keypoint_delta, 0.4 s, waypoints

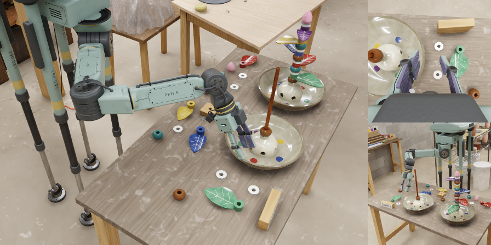R 192 867 845, 42 87 -25, -51 0 -86, 48. Base. Camera 998, 0 67 74, 100 0 0

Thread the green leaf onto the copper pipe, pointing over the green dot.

R501522465493495436452495475 B500500500
